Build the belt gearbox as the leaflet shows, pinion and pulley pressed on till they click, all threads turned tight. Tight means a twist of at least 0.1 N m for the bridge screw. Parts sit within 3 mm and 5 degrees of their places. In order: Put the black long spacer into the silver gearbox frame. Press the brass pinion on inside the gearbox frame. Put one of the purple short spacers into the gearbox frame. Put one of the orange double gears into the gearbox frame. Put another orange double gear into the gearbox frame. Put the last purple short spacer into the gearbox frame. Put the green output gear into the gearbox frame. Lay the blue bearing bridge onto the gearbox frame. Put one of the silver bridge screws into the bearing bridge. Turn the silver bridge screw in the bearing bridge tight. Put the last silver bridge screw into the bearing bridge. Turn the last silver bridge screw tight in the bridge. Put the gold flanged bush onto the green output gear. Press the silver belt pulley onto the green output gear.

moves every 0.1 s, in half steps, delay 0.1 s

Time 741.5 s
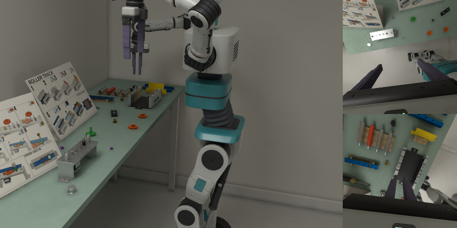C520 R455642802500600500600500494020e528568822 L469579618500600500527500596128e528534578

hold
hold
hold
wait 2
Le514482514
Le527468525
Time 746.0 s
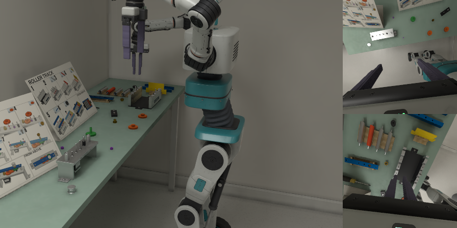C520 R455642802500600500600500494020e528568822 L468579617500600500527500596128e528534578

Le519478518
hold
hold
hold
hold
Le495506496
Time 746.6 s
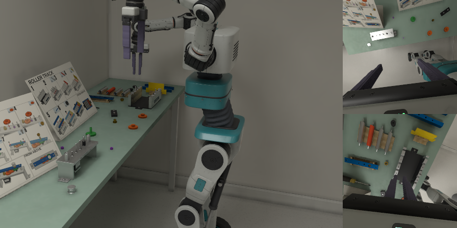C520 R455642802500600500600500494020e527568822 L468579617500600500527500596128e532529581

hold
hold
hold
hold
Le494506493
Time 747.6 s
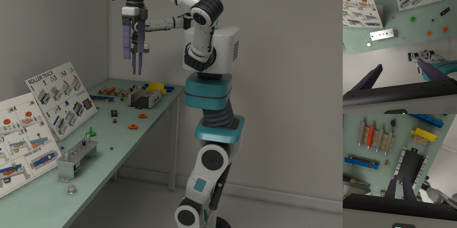C520 R455642802500600500600500494020e527568822 L469579618500600500527500596128e530531579

hold
Le493506495
hold
hold
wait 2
Le495506496
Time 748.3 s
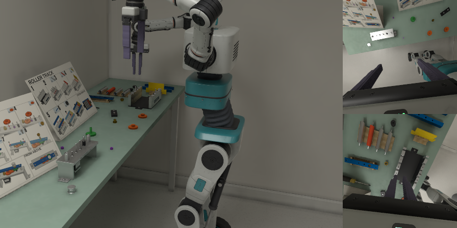C520 R455642802500600500600500494020e527568822 L468579618500600500527500596128e529532579

hold
hold
hold
hold
Le493506495
hold
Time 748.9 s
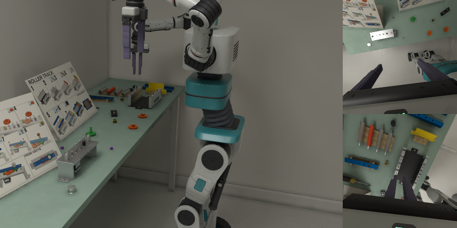C520 R455642802500600500600500494020e528568822 L469579618500600500527500596128e529533578

hold
hold
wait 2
Le516482515
Le527470525
Le520476521
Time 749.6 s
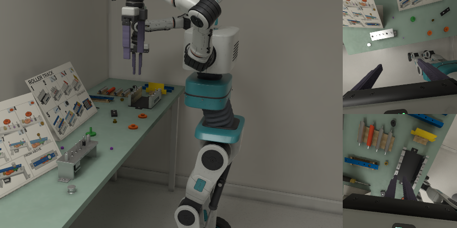C520 R455642802500600500600500494020e527568822 L468579617500600500527500596128e529532579

hold
hold
hold
hold
Le495506496
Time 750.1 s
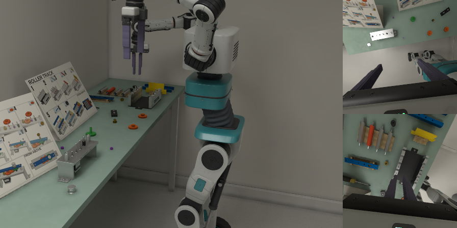C520 R455642802500600500600500494020e527568822 L468579617500600500527500596128e532529581

hold
hold
hold
hold
Le496506494
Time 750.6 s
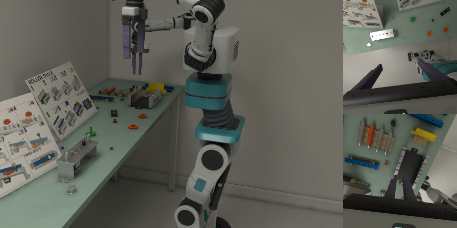C520 R455642802500600500600500494020e527568822 L468579618500600500527500596128e531530581

hold
Le492508493
hold
hold
hold
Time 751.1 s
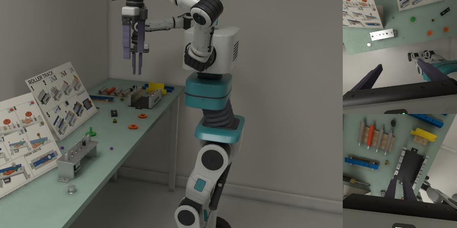C520 R455642802500600500600500494020e528568822 L469579618500600500527500596128e530532579

hold
hold
Le494508493
hold
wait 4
Le495506496
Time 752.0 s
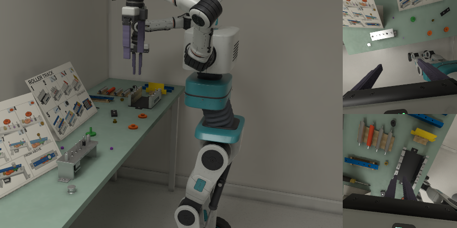C520 R455642802500600500600500494020e527568822 L468579618500600500527500596128e529533579

hold
hold
hold
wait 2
Le494506493
hold
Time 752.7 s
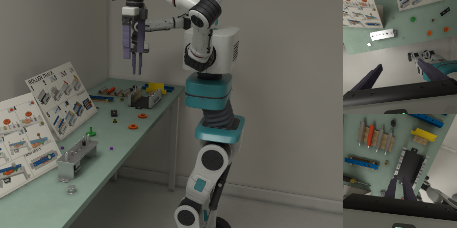C520 R455642802500600500600500494020e528568822 L469579618500600500527500596128e529533578

hold
hold
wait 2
Le509488510
Le522474521
Le525472525
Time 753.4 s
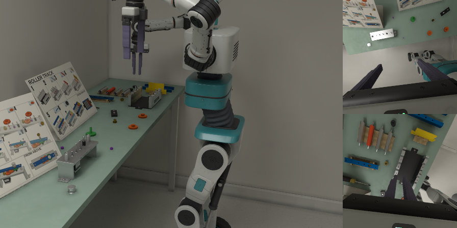C520 R455642802500600500600500494020e527568822 L468579617500600500527500596128e529533578

hold
hold
hold
hold
hold
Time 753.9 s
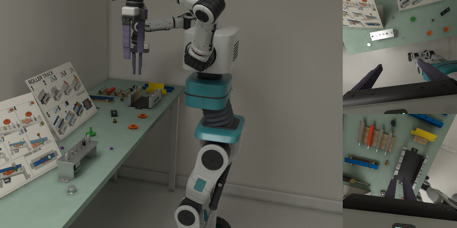C520 R455642802500600500600500494020e527568822 L468579617500600500527500596128e532529581

Le496506494
hold
hold
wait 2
Le495506496
hold
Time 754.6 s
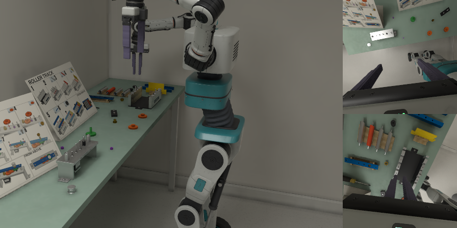C520 R455642802500600500600500494020e527568822 L469579618500600500527500596128e531530580

hold
Le495504496
hold
hold
hold
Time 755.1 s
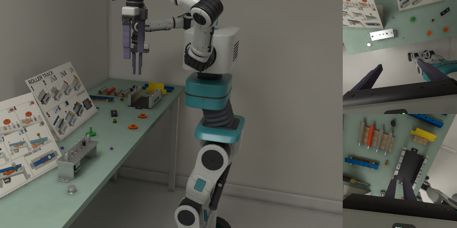C520 R455642802500600500600500494020e528568822 L468579618500600500527500596128e530532579

hold
Le495506496
hold
hold
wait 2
Le494506493
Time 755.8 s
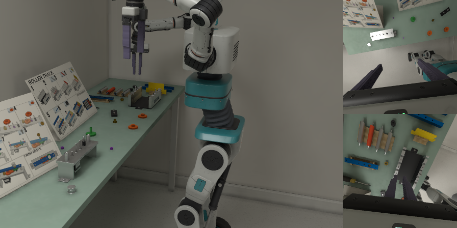C520 R455642802500600500600500494020e528568822 L468579618500600500527500596128e529532579

hold
hold
hold
hold
Le495506496
hold
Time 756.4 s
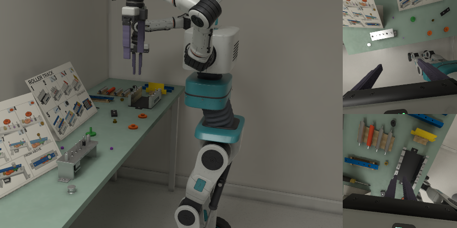C520 R455642802500600500600500494020e527568822 L469579618500600500527500596128e529533578

hold
hold
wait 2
Le512484513
Le525470525
Le522476521
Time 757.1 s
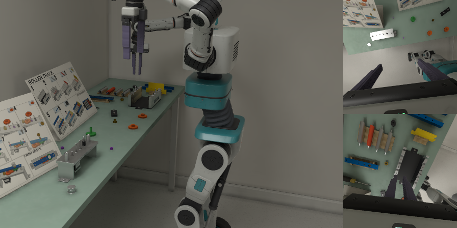C520 R455642802500600500600500494020e527568822 L468579617500600500527500596128e529532579

hold
hold
hold
hold
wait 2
Le495506496
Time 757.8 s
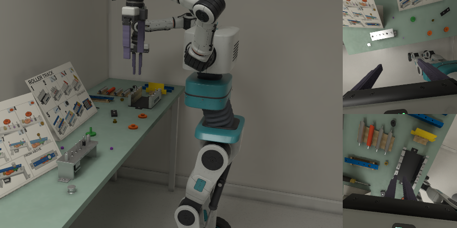C520 R455642802500600500600500494020e528568822 L468579618500600500527500596128e532529581

hold
hold
hold
hold
Le496504494
hold
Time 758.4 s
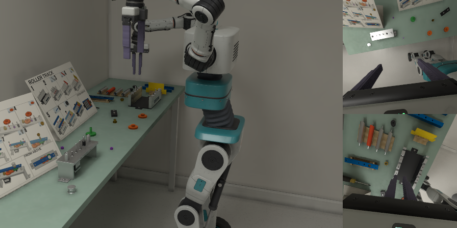C520 R455642802500600500600500494020e528568822 L468579618500600500527500596128e531530581

Le492508493
hold
hold
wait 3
Le495506496
hold
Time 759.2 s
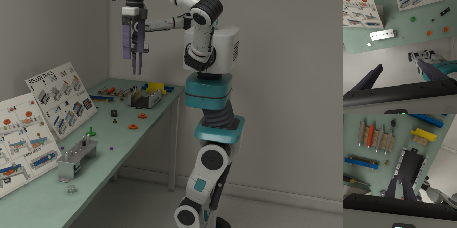C520 R455642802500600500600500494020e527568822 L468579618500600500527500596128e530532579

hold
hold
hold
Le495504496
hold
hold
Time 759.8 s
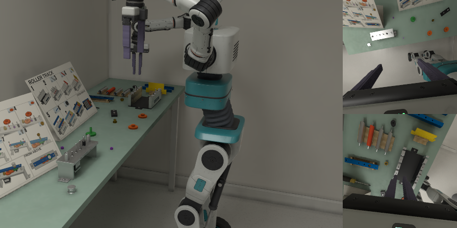C520 R455642802500600500600500494020e528568822 L468579618500600500527500596128e529533578

hold
Le495506496
hold
hold
Le495504496
hold
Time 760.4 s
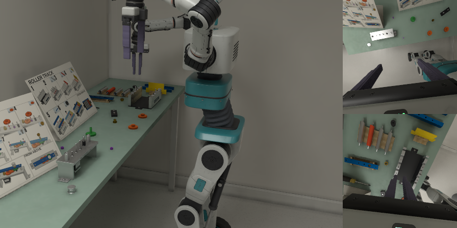C520 R455642802500600500600500494020e527568822 L468579617500600500527500596128e528534578

hold
hold
hold
Le514482514
Le527468525
Le523474524
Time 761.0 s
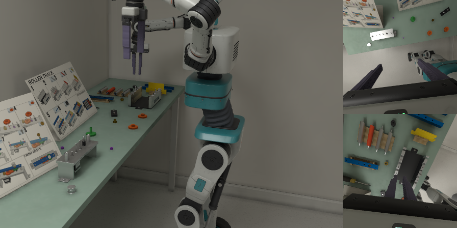C520 R455642802500600500600500494020e527568822 L468579617500600500527500596128e529533578

hold
hold
hold
hold
hold
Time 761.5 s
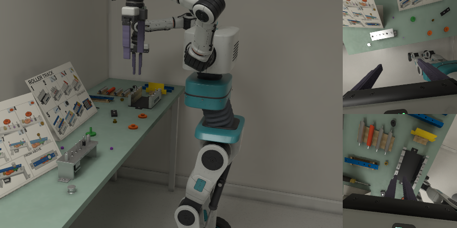C520 R455642802500600500600500494020e527568822 L468579618500600500527500596128e532529581

hold
hold
Le494508493
hold
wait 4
Le494506493
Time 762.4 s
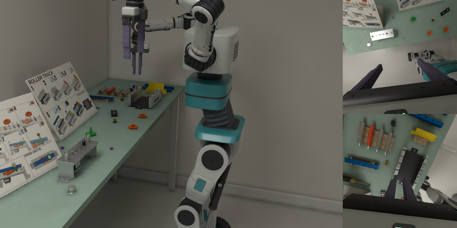C520 R455642802500600500600500494020e528568822 L469579618500600500527500596128e531530580

hold
hold
hold
hold
Le495506496
hold
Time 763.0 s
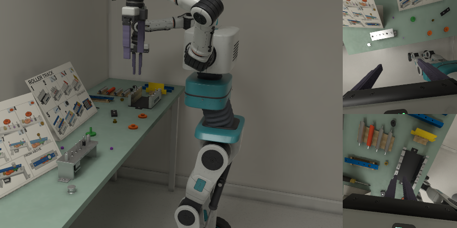C520 R455642802500600500600500494020e527568822 L469579618500600500527500596128e530531580

Le494506493
hold
hold
hold
hold
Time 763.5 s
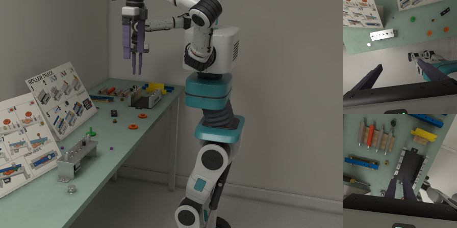C520 R455642802500600500600500494020e527568822 L468579618500600500527500596128e529532578

hold
hold
Le493508495
hold
hold
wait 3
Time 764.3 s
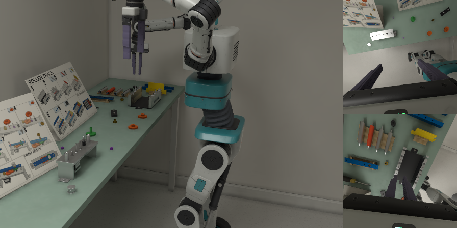C520 R455642802500600500600500494020e528568822 L469579618500600500527500596128e528534578

hold
Le493506495
hold
hold
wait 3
Le514484514
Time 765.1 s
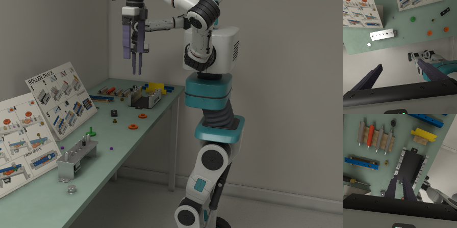C520 R455642802500600500600500494020e527568822 L468579618500600500527500596128e528534577

Le527470525
Le525472525
hold
hold
hold
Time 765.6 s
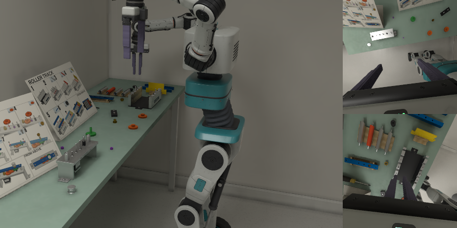C520 R455642802500600500600500494020e528568822 L469579618500600500527500596128e532529582

hold
Le496504494
hold
hold
hold
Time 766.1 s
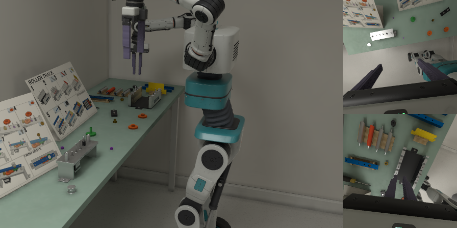C520 R455642802500600500600500494020e527568822 L468579617500600500527500596128e531530581

hold
Le495506496
hold
Le492508493
hold
hold
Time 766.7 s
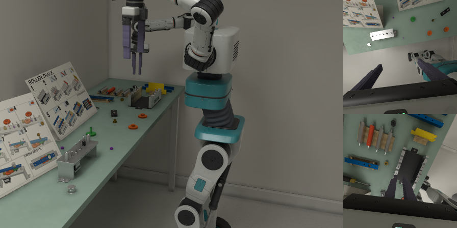C520 R455642802500600500600500494020e527568822 L469578618500600500527500596128e530531580

hold
hold
hold
Le495506496
hold
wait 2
